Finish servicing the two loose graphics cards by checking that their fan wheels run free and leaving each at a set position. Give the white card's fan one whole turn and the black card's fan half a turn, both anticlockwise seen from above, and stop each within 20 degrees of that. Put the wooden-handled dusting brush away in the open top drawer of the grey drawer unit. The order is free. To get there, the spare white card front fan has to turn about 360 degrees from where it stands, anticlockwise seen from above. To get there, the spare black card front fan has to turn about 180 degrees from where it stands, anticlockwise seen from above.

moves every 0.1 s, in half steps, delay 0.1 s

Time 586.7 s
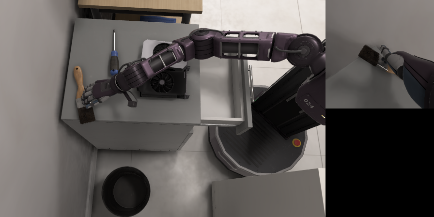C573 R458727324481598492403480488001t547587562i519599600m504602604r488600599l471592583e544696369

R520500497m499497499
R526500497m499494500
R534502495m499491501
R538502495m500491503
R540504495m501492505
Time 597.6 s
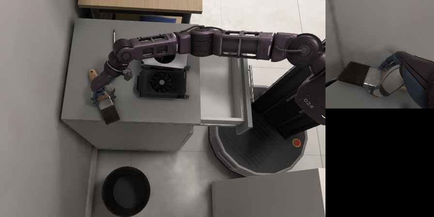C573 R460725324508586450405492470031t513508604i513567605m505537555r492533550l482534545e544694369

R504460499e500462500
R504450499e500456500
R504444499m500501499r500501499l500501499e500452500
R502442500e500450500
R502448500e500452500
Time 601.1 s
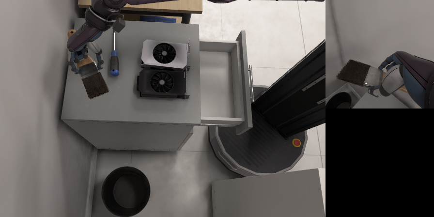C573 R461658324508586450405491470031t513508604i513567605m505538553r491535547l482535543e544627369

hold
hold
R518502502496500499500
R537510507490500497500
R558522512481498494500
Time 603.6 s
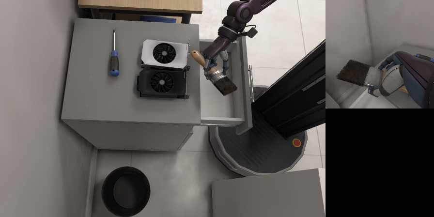C573 R557697342518573434406493466031t513509604i513567605m505538553r491535547l482535543e622647412

R577578506533500508500
R555596505525500505500
R534610501516500502500
R516616500508500501500
R504614497
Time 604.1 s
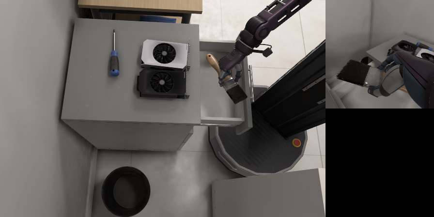C573 R572719344515586451406496466031t513509604i513567605m505538553r491535547l482535543e635650408

R499602494
R497590496e349496518
R496580503e345494505
R489578510e370508481
R484576504502500500500e419528456
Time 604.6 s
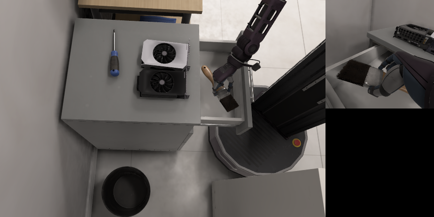C573 R571742344514586451406496466031t513509604i513567605m505538553r491535547l482535543e608652408

R482566498
R482552498
R486536498
R492522499
R498510498
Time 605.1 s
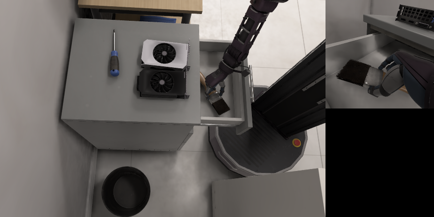C573 R567755344514586452406496466031t513509604i513567605m505538553r491535547l482535543e595659399

hold
R500500498
hold
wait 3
R500502498
hold
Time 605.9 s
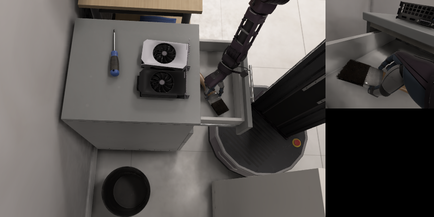C573 R567756344514587452406497466031t513509604i513567605m505538553r491535547l482535543e594660397

hold
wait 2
R500502498
R500506498
R500510498
R502510498
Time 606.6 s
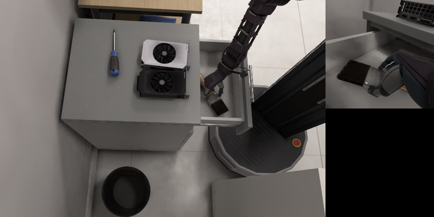C573 R566757344514587452406497466031t513509604i513567605m505538553r491535547l482535543e594660396

R502512500
R500510498
R500512498
R502510498
R500500498
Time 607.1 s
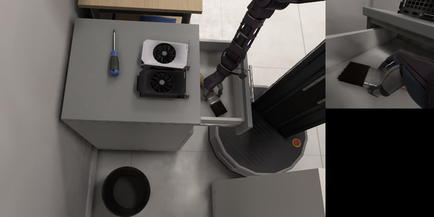C573 R566760344514587452406496466031t513509604i513567605m505538553r491535547l482535543e593662394

R502498498
hold
hold
hold
hold
hold
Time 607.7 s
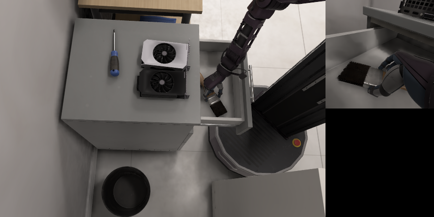C573 R567760344514587452406496466031t513509604i513567605m505538553r491535547l482535543e593662394

hold
Re483496496
Re473494494
Re467494492
Rt500509500i500491499r500501500
R500498500t500501500i500499500r500500499
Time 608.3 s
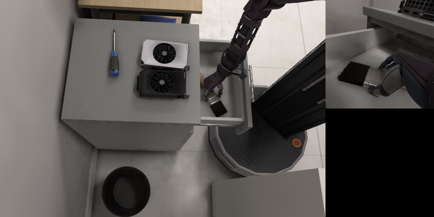C573 R567760344514587452406496466031t513509604i513567605m505538553r491535547l482535543e590661393

Rt500498500i500502500r500499500
Rt500496500i500504500r500499500
Rt500492500i500510500m500499502r500500501l500500501
Rt500491500i500511500m500499505r500500505l500500503
Rt500494500i500507500m500499506r500500504l500499503
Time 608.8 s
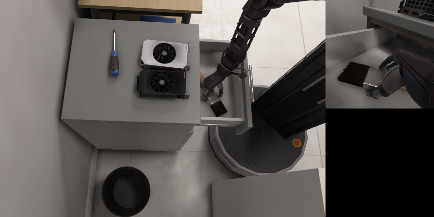C573 R567760344514587452406497466042t513502605i513575606m505537554r491534548l482535544e589661393

Rt500498500m500500505l501498504
Rm500500504r500500502l501499503
Rm500500503l501499503
Rr500500502
Rr500500502
R502492498l500500501
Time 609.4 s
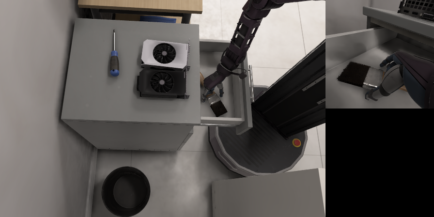C573 R566760344514587452406497466047t513498605i513580605m505536562r491534553l482533549e589661393

R502474498r500500502e490480519
R506452499
R520430499
R528410498
R526392497
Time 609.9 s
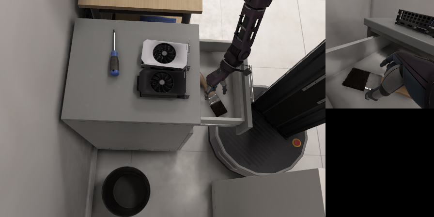C573 R569750344514587452406497466047t513498605i513580605m505536562r491534556l482533550e588655400

R518380498
R508376497e447404541
R502376498498504502500
R498374498497512506500
R488382504498522512500
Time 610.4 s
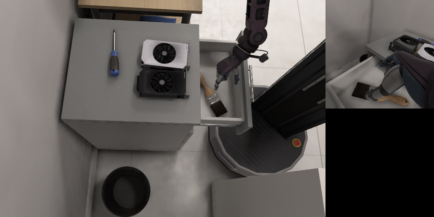C573 R571722344513587452406496467047t513498605i513580605m505536562r491534556l482533550e580634412

R472400514496532517500e453434496
R453426524496538519500e465454493
R438456533497538521500
R432480535497538521500
R432496535497538521500
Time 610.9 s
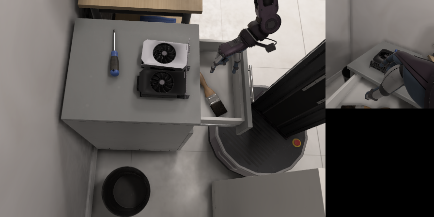C573 R561703350488586450402482493047t513498605i513580605m505536562r491534556l482533550e571620412

R434504535497540521500e528526510
R434508533497540521500e534534510
R436510533499540520500e535540507
R436508531499538520500e539544505
R436510533499538520500e553552507
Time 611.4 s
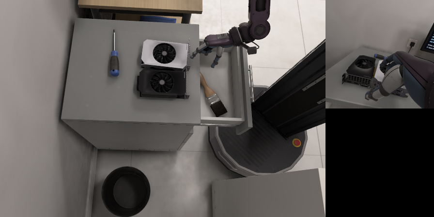C573 R544704358460581457409467524047t513498605i513580605m505536562r491534556l482533550e576625413

R434510533499538520500e563558504
R430510536498538518500e568566497
R422510539499538520500e567572487
R421510541498536518500e545566476
R422510539498532516500
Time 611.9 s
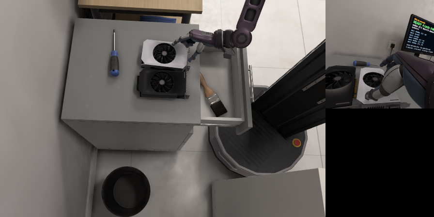C573 R526706368436571472427454551047t513498605i513580605m505536562r491534556l482533550e590640413

R430510532498524512500
R443508526499516508500
R458504520501508504500
R472502514
R483500508
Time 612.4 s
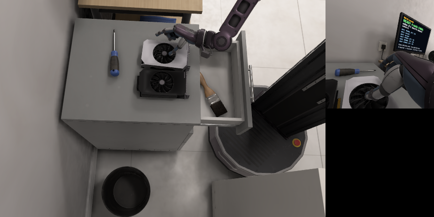C573 R512708375427566481439450562047t513498605i513580605m505536562r491534556l482533550e591648407

hold
hold
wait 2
Rt510507501i501506498m500500504
Rt536527497i503520493m499506524r500499511l500501502
Rt547550483i506530486m498540543r498519539l498505522
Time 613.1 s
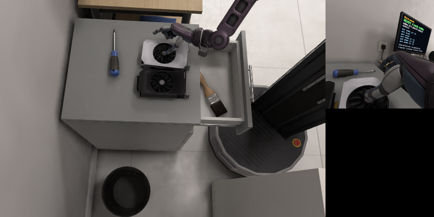C573 R510708376427566482439450561045t519501605i513583605m505536565r491534556l482533550e590648407

Rt535566467i507529483m498578529r494561541l491531537
Rt500566460i507522482m500580502r494587513l482561523
Rm501552484r496570488l485563500
Rt485520487i502505495m501519488l495540487
Rt493504499i498494506m500499500r500507493l500512492
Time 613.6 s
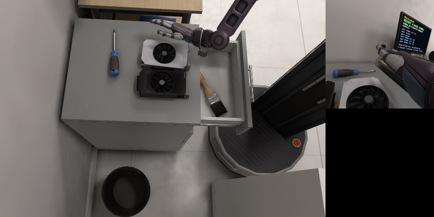C573 R510708376427566482439450561025t552583565i522619582m504622592r485618587l466594579e590648407

Rt498491507i493470522m499470514r501484511l501499501
Rt493479510i491443525m500429503r503441515l504472512
Rt484468507i495435515m501423474r505418487l512441500
Rt474462498i499451503m502447459r505435459l514440475
Rt479471496i501477498m501481468r503470461l507463465
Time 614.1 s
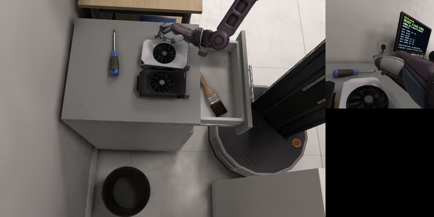C573 R510708376427566482439450561000t536561574i514558608m504545585r490547589l477555584e590648407

Rt487483496i500492498
Rt494495496i500497499m500499495r501499494l503499493
R500500498t497498498i500498499r500501496l501500496
R500504498t498498498i500497499
R500508498
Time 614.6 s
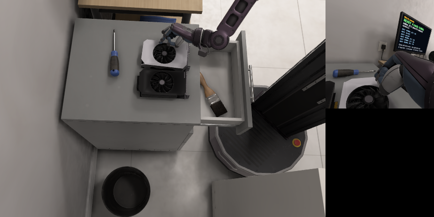C573 R510708376427566482439450561000t519539568i514542605m505536563r492533556l481532551e590648407

R500510498
R498510498
R498510500
R498510500
R500510498
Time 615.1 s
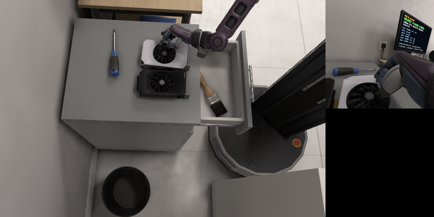C573 R510711376427566482439450561000t518537567i514540605m505536562r492534556l481533550e590650406

R500512498
R500512500
R500512500
R500510500
R500510498
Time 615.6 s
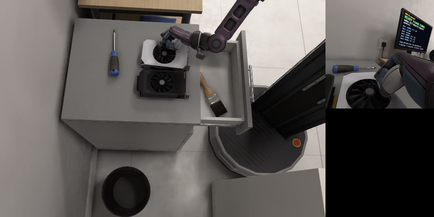C573 R510714377427566482439450561000t518537567i514540604m505536562r492534556l481533550e590651404

R498510498
R498512498
R500512498
R502510500
R502510500500502500500
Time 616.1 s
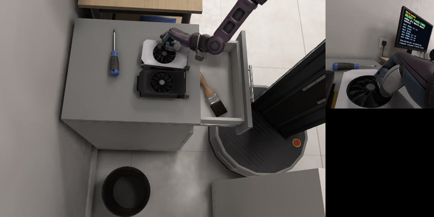C573 R509717376427566482439450561000t518537567i514540604m505536562r492534556l481533550e590653402

R500510498
R500512498
R502498500
R500498500
Ri500499500
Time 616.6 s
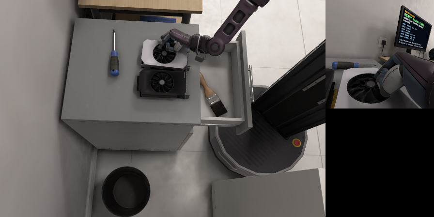C573 R510718377427566482440450562000t518537567i514541605m505536562r492534556l481533550e591655401

hold
Ri500499500
Ri500499500
hold
R500502498
